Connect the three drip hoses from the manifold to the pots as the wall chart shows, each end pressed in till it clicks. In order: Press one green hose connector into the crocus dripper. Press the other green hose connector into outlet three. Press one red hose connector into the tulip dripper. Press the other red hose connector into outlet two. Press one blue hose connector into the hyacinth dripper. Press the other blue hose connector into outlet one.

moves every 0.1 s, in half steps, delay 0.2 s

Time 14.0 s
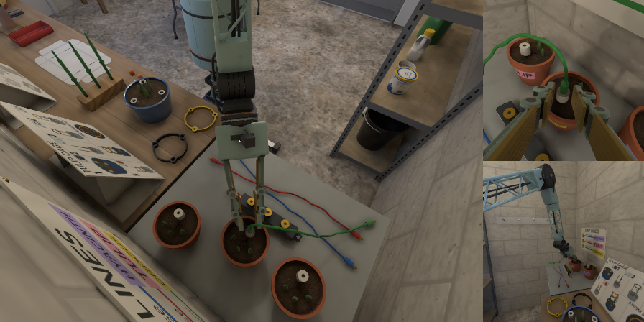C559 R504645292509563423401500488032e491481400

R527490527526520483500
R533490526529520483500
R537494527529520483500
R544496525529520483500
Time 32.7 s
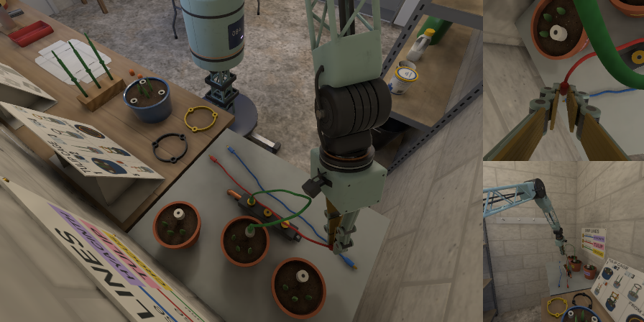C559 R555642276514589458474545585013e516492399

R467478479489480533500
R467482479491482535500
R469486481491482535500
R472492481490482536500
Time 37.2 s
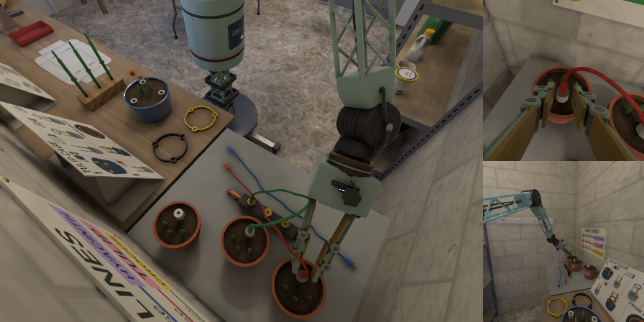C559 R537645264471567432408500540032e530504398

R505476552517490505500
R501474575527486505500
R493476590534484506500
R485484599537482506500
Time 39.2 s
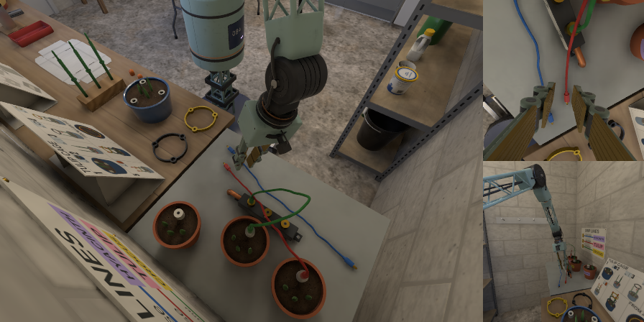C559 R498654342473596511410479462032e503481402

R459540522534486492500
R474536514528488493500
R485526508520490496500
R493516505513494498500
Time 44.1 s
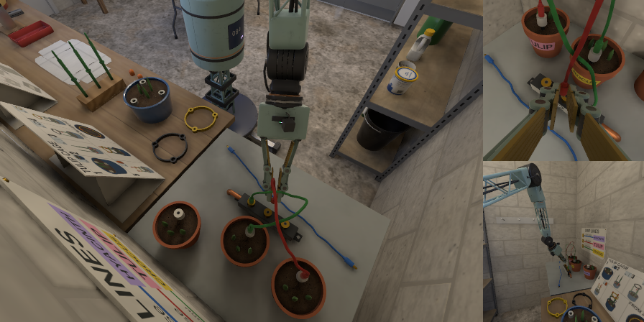C559 R522651311490573433401502516013e518480407

R500528500482520508500
R502520501489512506500
R502512501
R503506500499502502500
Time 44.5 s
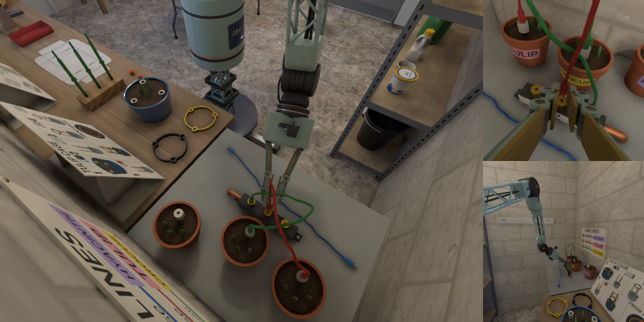C559 R520657309476563426405501531013e528491404

hold
hold
hold
hold
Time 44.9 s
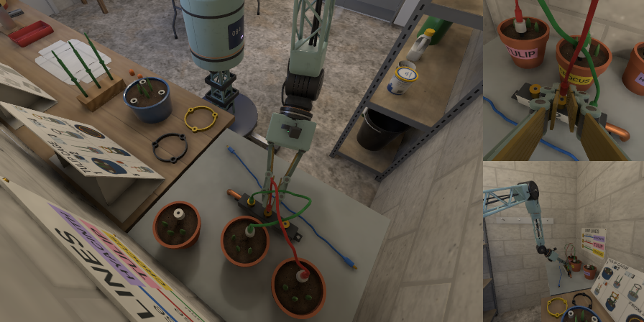C559 R521658309474561425405500532013e529492403

R500506500
R500512500
R500516500
R500516500
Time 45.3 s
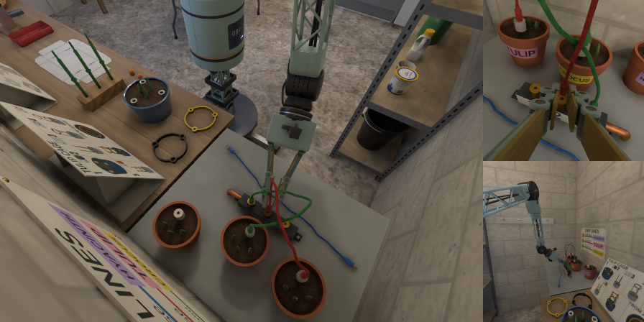C559 R521659309474561425405500532013e529493403

R500516500
R500516500
R500518500
R500522500
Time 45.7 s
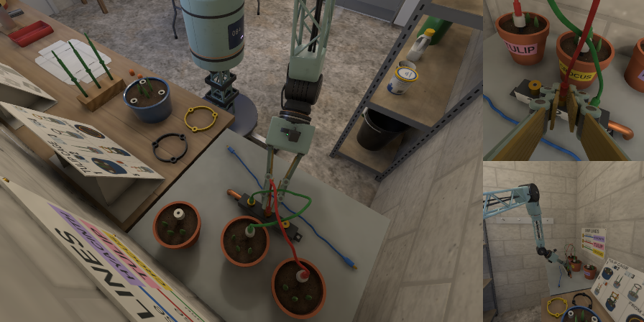C559 R521661309474561425405500532013e530496402

R500522500
R500524500
R501524498
hold
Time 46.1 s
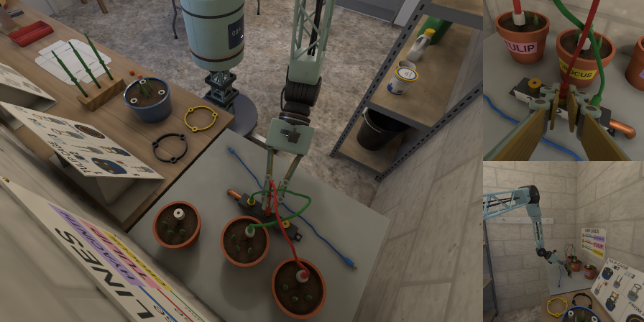C559 R521663309474560424405500533013e531499401

hold
R500508500
R500502500504498498518
R500500500
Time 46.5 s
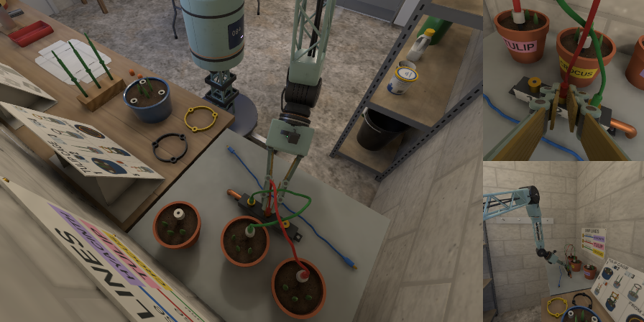C559 R521664309474560424406500533013e531499401

hold
hold
R500498503
R502492513503498500500
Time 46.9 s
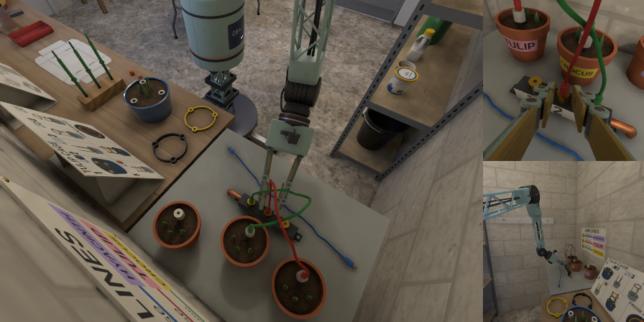C559 R521664309475561425405500532032e530498401

R503482527506494500500
R500472548514486496500
R496468565521478494500
R486470576529474494500
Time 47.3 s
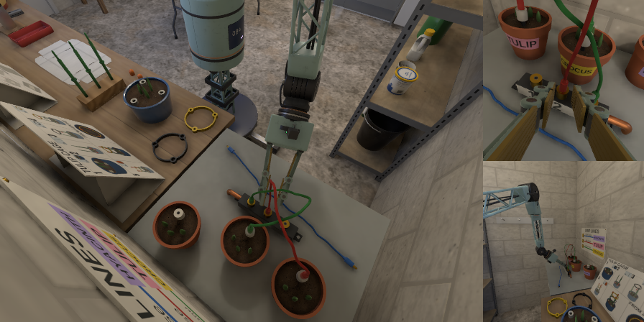C559 R521660315479565427404499527032e528491404

R482478578532474494500
R475484574535476493500
R472488571538476493500
R467494564537476495500
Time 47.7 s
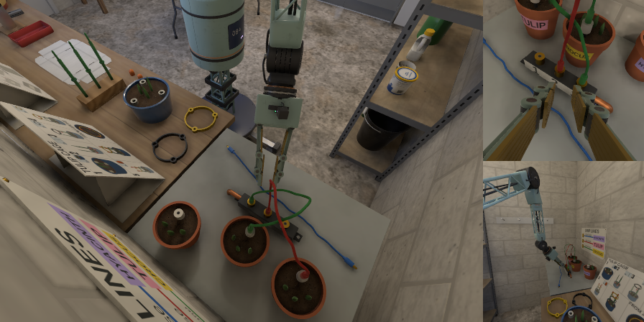C559 R519656329491576436401499512032e518478408

R466498560538476496500
R465504552538476499500
R465506546538478499500
R466508542538478502500
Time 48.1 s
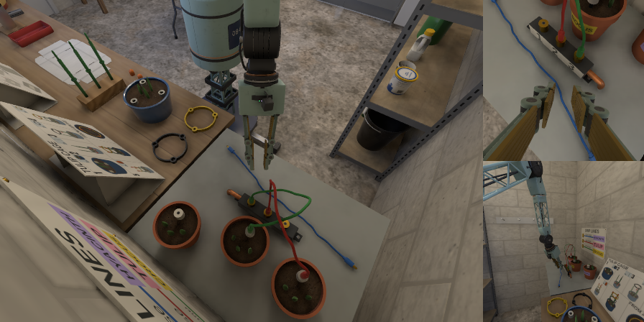C559 R511655343502591458400499493032e501465413

R464508538537478506500
R468510533536478508500
R468512530535478509500
R468512530535478509500
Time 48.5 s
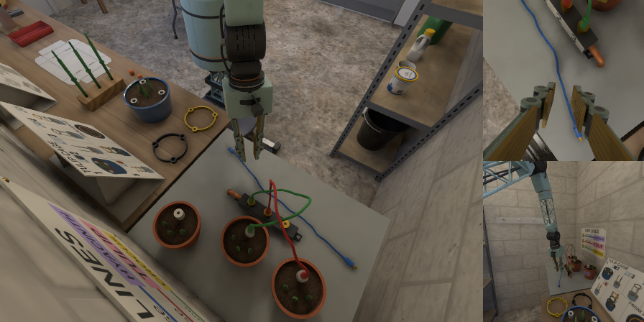C559 R505656351504598479402500479032e494464413

R471512530535480512500
R472514529535480515500
R473514527534480516500
R478514526532480518500
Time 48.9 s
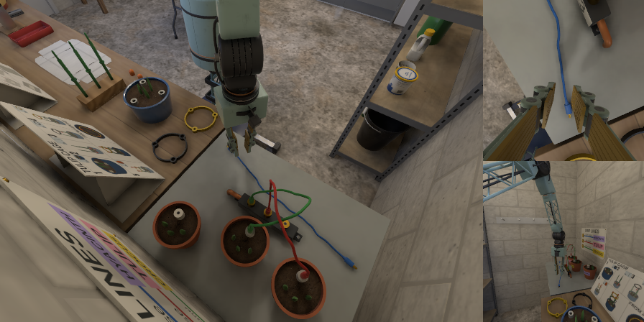C559 R498659358497600506407500462032e492470408

R480514525531482519500
R483516522533482521500
R484516521533482521500
R487516518533482521500
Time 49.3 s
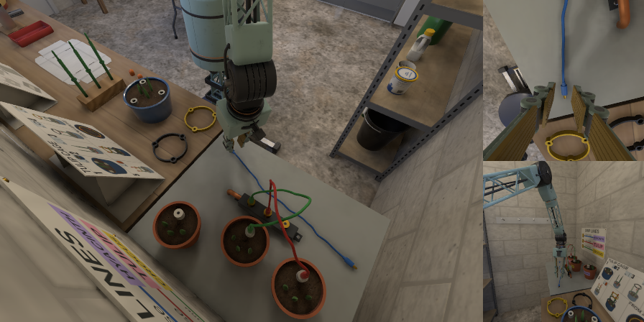C559 R494661363486596524413499451032e495477403

R491516516531482522500
R496516510527482521500
R500516506524486518500
R500512503517490515500
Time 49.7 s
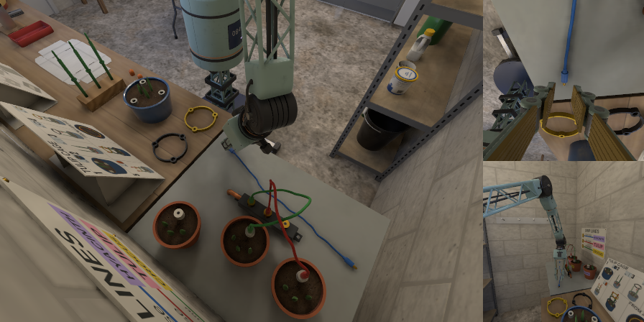C559 R491664366468584543421500439032e504494394

R500510500512494511500
hold
hold
hold
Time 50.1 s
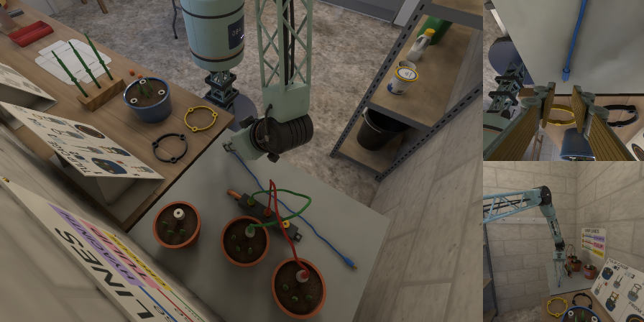C559 R491666367460578548423500436032e509503391

hold
R500512500500498500493
R500524503
R500536503
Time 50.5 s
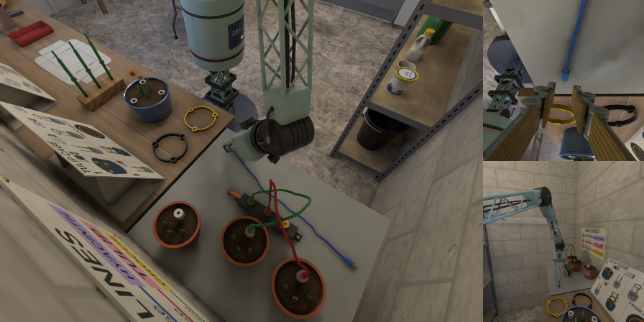C559 R491666367459578548424500435032e509503391

R500536500
R500530500
R500520500
R500508500
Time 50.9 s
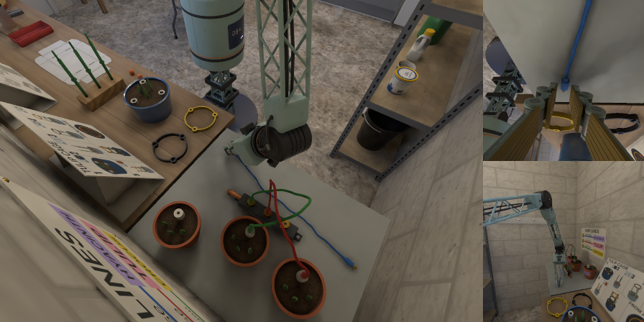C559 R491674367459577549424500435025e510510389

hold
hold
R500500500500500500475
hold
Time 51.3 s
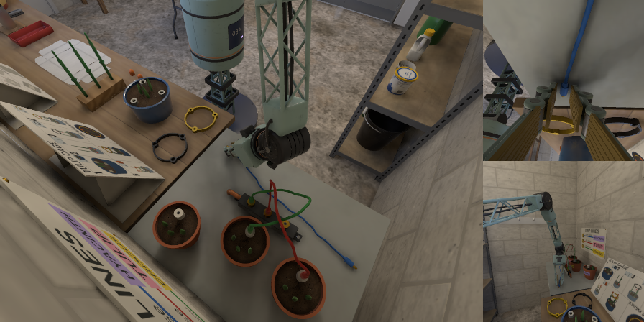C559 R491675367459577548424500435025e510510388

hold
hold
hold
hold
